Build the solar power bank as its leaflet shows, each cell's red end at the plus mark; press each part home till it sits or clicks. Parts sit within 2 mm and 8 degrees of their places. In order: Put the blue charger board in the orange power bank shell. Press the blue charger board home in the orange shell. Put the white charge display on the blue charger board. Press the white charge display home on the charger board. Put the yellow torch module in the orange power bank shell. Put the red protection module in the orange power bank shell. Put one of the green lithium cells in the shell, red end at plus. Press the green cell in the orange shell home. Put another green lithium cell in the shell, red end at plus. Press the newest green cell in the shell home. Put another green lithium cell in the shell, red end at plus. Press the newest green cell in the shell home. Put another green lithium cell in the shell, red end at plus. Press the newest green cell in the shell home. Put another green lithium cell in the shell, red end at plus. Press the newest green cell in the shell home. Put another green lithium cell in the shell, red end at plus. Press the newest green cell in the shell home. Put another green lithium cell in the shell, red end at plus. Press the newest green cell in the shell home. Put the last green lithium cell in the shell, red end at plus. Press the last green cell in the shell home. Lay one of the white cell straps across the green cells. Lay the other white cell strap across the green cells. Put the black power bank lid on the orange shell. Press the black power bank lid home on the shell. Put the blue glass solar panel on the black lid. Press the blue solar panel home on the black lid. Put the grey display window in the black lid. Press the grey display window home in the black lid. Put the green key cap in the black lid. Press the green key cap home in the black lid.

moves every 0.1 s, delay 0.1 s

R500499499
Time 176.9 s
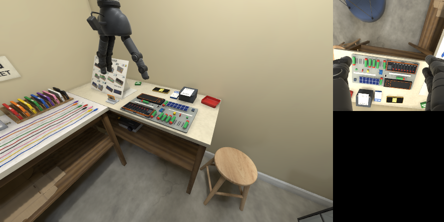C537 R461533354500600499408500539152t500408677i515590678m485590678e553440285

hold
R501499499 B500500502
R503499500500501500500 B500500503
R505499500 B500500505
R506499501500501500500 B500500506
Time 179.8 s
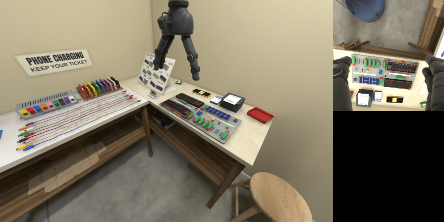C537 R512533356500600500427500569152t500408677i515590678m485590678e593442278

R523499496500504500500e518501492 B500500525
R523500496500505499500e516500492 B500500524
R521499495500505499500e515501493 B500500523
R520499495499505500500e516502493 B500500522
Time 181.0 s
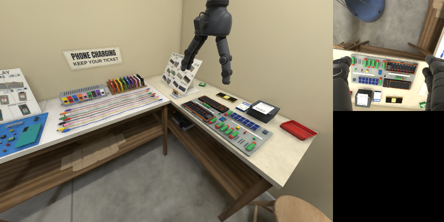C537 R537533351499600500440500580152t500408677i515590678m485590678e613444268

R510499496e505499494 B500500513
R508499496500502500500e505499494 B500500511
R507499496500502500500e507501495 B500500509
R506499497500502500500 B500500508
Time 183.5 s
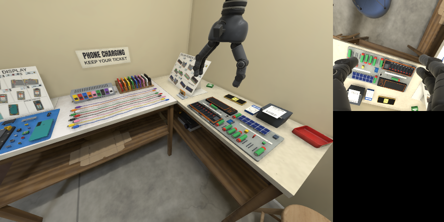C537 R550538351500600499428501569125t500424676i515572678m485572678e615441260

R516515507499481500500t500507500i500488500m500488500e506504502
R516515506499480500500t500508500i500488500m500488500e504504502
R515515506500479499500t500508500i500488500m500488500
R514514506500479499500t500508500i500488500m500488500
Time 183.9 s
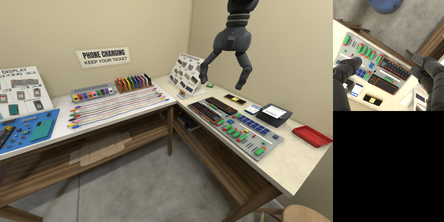C537 R557545354500600498411501546103t500433677i515558678m485558678e617442261

R513513505499479500500t500509500i500488497m500488497
R514514506499479500500t500509500i500488491m500488491
R514513506500479500500t500510500i500487485m500487485e501501502
R513513505500478500500t500509500i500488485m500488485
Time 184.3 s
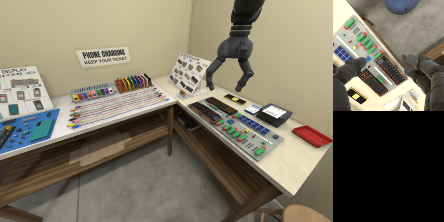C537 R563552357501600497401501517077t500443677i515542673m485542673e617443262

R511512504500478500500t500511495i500489490m500489490
R511513505499479500500t500512490i500490496m500490496
R512513505499479500500t500512485i500494499m500494499e510512511
R512513505499479500500t500512486i500495500m500495500e512513511
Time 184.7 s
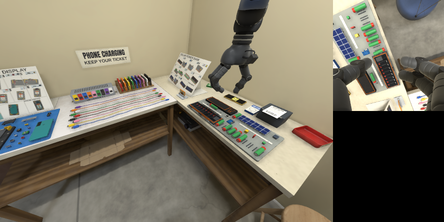C537 R569558359501600496401500485049t500457670i515529660m485529660e619445264

R512514504499479500500t500510491i500496500m500496500
R511513504499479500500t500508496i500497500m500497500
R510512504500478500500t500506499e504507507
R510513504500478500500t500505500e506508508
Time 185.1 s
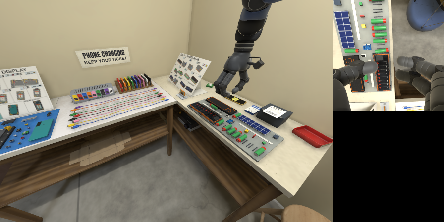C537 R575564361502600494411499455032t500470658i515524660m485524660e621448267

R511514504499479500500t500504500e510513511
R511514505499479500500e512516513
R511514505499479501500
R510514504499479501500e507511509
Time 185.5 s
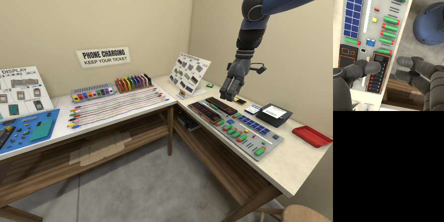C537 R580570363503600494429498430028t500474658i515524660m485524660e624453270

R509513503499479500500e511515511
R510514504499479500500e510515511
R510516505499478501500
R510516504499478501500e504510509
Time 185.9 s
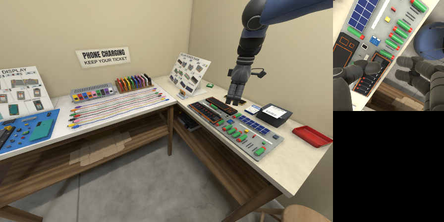C537 R584577365503600493454495411027t500474658i515524660m485524660e627457274

R509516503499479500500e510516511
R509516504499479501500e510517512
R510517504498479501500
R509518503498479501500e504512510
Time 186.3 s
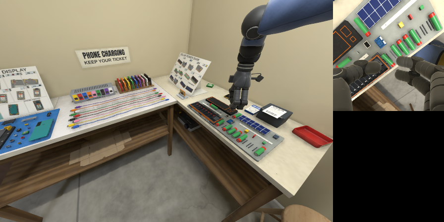C537 R589584367503600492484492402027t500474658i515524660m485524660e630462277

R508519503499479501500e511519511
R508520503499480501500e512519511
R508520503499481501500
R506519503499482501500
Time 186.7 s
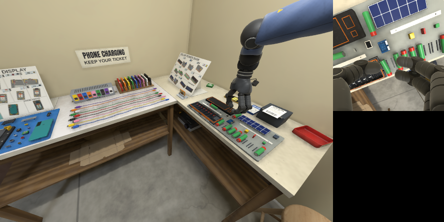C537 R593593368504599490514490402027t500474658i515524660m485524660e633468281

R504518502499484501500e507516509
R504516501499486501500e512521510
R504516501499488500500e510519509
R501514501500490500500e504512507
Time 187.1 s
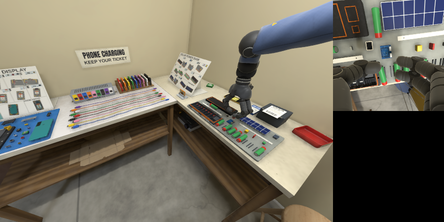C537 R596601369504599490536489408027t500474658i515524660m485524660e637475285

R499512500500491500500e501508506
R499509500500493500500e501505505
R499507500500495500500
R499504499
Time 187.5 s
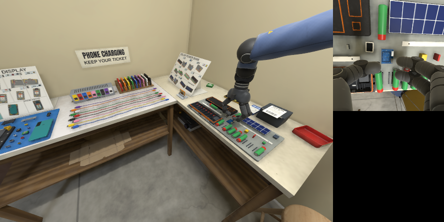C537 R596606369505599490547488413027t500474658i515524660m485524660e636476286

R499500499500499500500
hold
hold
R499499500
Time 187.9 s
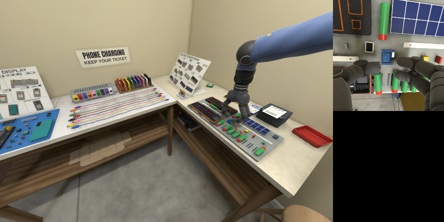C537 R596607369505599490549488413027t500474658i515524660m485524660e637477286

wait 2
R498498499
hold
R498498500
hold
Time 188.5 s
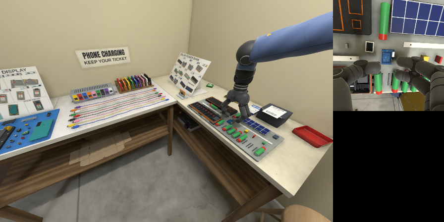C537 R596607369505599490549488413027t500474658i515524660m485524660e636477287

hold
R499506499
R499513499
R500515499500501500500
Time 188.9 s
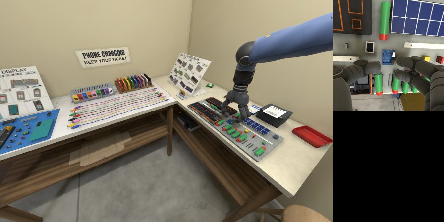C537 R596610369505599490549488413027t500474658i515524660m485524660e637478288

R500510499
R499505499
R499503499
R499502500
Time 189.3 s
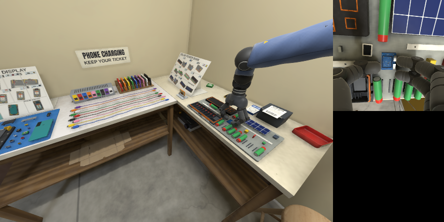C537 R596613369505599490548488413027t500474658i515524660m485524660e638480289

R499501500
R499500500
Rt500503500i500496500m500496500
Rt500504500i500495500m500495500
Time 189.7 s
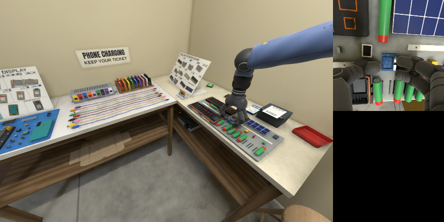C537 R596614369505599490548488413026t500475658i515523660m485523660e638481289

Rt500504500i500495500m500495500
Rt500500499i500499500m500500499
Rt500502498i500498498m500498498
Rt500504497i500496497m500497497
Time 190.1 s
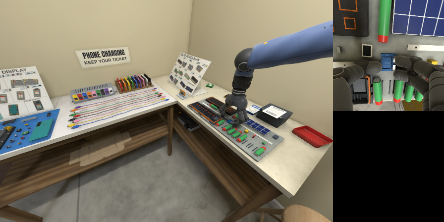C537 R596614369505599490548489413023t500475658i515522660m485521660e638481289

R498497499t500506497m500496498
R498488499i500495498m500495498
R496479501
R481478506e484490506
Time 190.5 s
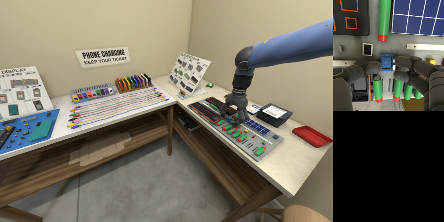C537 R596610369505599490548489413023t500476658i515521659m485521659e637479288

R465484511e475493516
R459492513
R463499512
R473504509
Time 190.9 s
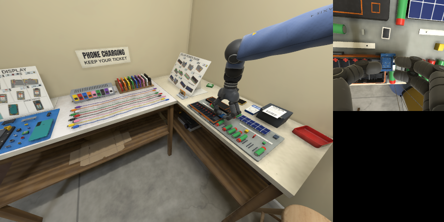C537 R581606375506599490548488413023t500476658i515521659m485521660e628477294

R483507505500500500500
R491505502
R496501500
hold
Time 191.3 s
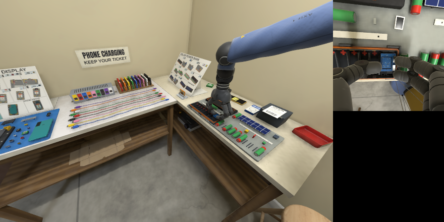C537 R577609376506599489548488413023t500476658i515521659m485521660e625478298

hold
hold
hold
R500502498506501501500
R500505497510502502500
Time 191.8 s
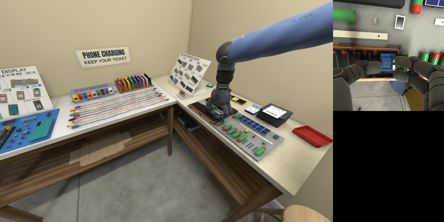C537 R577609376506599490548489413023t500476658i515521659m485521660e627479296

R501504497509501502500
R499503498
R498502500
R498501500t500505498i500497500m500497499
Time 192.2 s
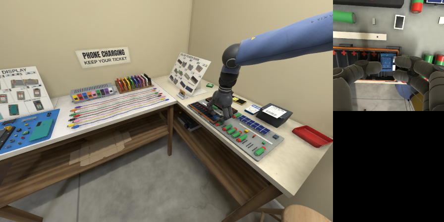C537 R577611376503600500547498412023t500476658i515521659m485521660e633480293

Rt500502499i500499500m500499500
Rt500499500i500501500m500501500
Rt500498500i500502500m500502500
hold
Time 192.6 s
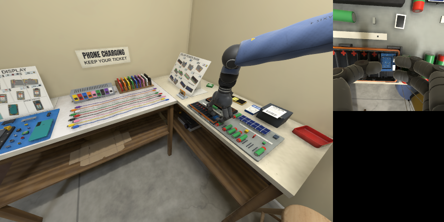C537 R577611376503600500547498412023t500475658i515521660m485521660e633480293

hold
hold
R499495500
R499491500m500501500
R499492500i500501500
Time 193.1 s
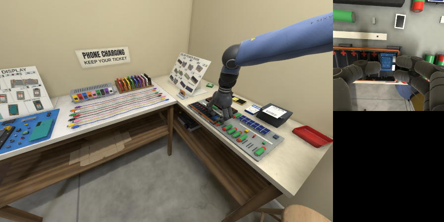C537 R577610376503600500547498412026t500474658i515523660m485523660e633480293

Rt500501500
hold
hold
R501498499499493499500
R503497499498487499500e493494501
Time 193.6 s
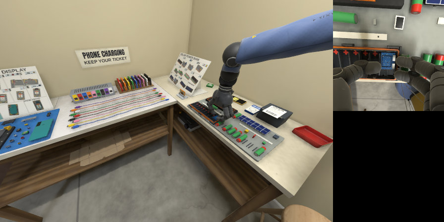C537 R577609376503600500548498412026t500475658i515523660m485523660e632479293

R503497499498483499500
R503498499499483499500
R504499500499483499500
R504499500498483498500
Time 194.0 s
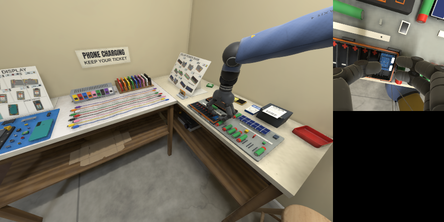C537 R579609376505600499567496426026t500475658i515524660m485523660e630476292

R503499500498483498500
R503499499499483499500e500503502
R504499499499483499500e508509502
R505499499499483499500e505507503
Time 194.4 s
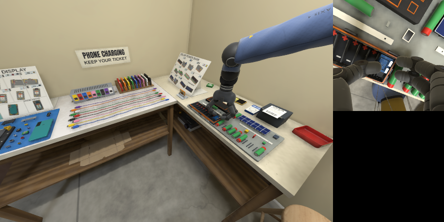C537 R581609376507600498584493446026t500475658i515524660m485523660e630476293

R504499499498484499500e498501502
R503499499498484498500e494497502
R502499499499483498500
R503500500499484499500e502504503
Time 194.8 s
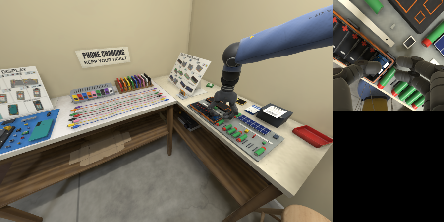C537 R583609376509600497594490467026t500475658i515524660m485523660e628475293

R502502499499490499500e508513504
R501504499
R499505499e506512505
R498505500500500500500e504509505
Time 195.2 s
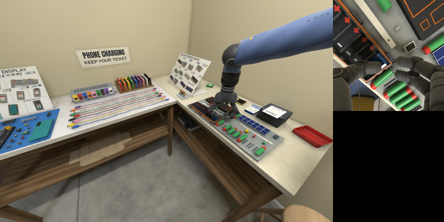C537 R584610375511599497597489479026t500475658i515524660m485523660e630478294

R499506500
R500507499t500498502
R500509499
R500510499t500497504
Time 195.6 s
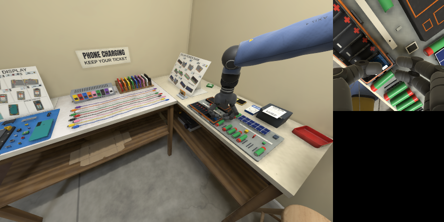C537 R584612376510599498597490480024t500477656i515524660m485523660e632480295

Rt500496505
Rt500495506
R501508499t500495507
Rt500494508
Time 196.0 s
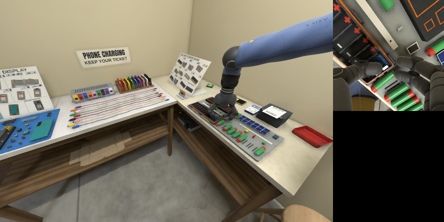C537 R584612376509600498598491480024t500477655i515524660m485523660e632481295

R501506499t500494506i500496500m500496500
R501497499t500496504i500495500
R502488499500503498500m500496500
R505484502501514499500t500500501i500499500m500500501
